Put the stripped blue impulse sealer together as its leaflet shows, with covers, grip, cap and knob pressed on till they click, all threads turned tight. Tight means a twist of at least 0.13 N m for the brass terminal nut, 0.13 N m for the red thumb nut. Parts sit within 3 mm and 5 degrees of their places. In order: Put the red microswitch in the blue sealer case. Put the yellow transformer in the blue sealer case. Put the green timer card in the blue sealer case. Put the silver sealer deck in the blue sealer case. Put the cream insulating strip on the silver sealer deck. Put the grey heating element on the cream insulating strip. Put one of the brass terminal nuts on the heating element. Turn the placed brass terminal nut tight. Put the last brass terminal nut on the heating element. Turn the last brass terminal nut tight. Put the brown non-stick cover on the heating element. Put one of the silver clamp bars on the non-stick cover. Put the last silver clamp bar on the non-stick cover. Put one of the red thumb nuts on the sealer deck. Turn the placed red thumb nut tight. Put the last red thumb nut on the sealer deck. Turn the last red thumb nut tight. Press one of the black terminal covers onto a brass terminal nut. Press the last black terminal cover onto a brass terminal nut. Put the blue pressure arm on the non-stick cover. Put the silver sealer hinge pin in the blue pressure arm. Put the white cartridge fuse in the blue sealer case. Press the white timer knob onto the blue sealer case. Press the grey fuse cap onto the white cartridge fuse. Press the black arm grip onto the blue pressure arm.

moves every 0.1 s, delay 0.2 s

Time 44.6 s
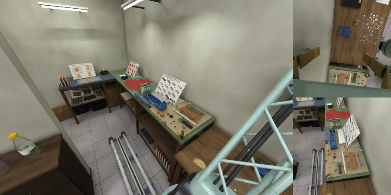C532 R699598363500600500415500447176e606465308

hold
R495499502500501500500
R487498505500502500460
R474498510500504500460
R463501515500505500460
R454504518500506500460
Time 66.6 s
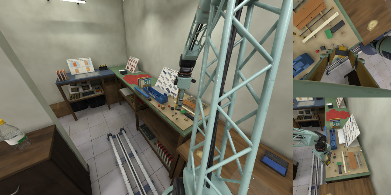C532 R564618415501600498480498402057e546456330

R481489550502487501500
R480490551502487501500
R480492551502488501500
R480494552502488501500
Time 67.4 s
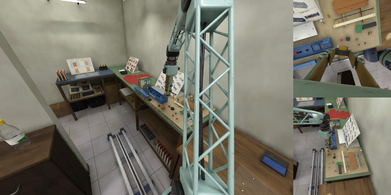C532 R546608460500600498518498402057e540469357

R479505551502487501500
R480510551502488501500
R481514550502488501500
R482521545503489500500
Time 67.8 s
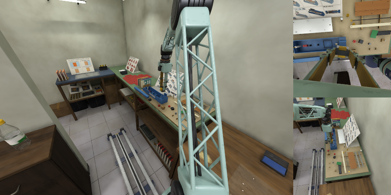C532 R539608478501600498534498406057e536481373

R485528539503491500500
R491536525503494500500
R496541513502497501500
R499542504
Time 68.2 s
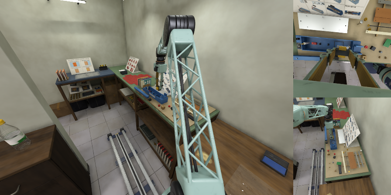C532 R531617499501600498551498414057e533497388

R500539500
R500529498501500500500
R501519499
R501511499
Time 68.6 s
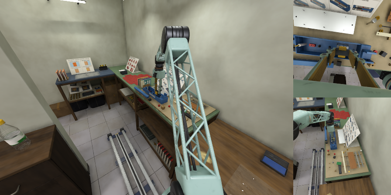C532 R529634503500600499553499415057e532504395

R500506499
hold
hold
hold
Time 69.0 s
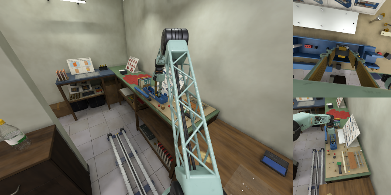C532 R530641503500600499553499415057e532506396

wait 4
R500499500501500500500
hold
R500500500
R500501500
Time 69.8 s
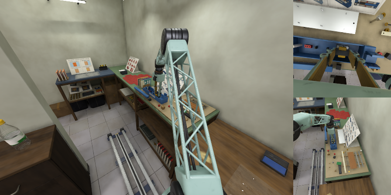C532 R529641503500600500553500415057e532506396

R500502500
R500502500
R500501500
R500501500
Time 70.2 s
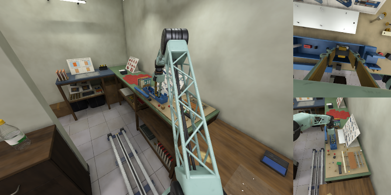C532 R529642503500600500553500415057e532506396

hold
R500499500
hold
hold
R500500500
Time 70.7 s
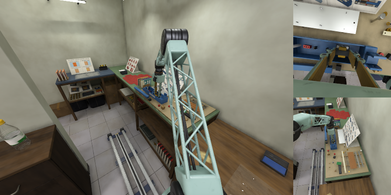C532 R529643503500600500553500415057e532506396

R500502500
hold
hold
hold
R500500500501500500510
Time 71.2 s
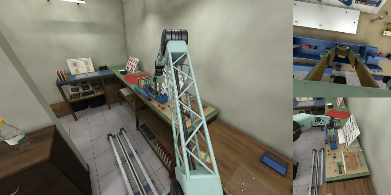C532 R530644503500600500553500415057e532507397

R500500500500500500507
R500500500500500500500
hold
hold
hold
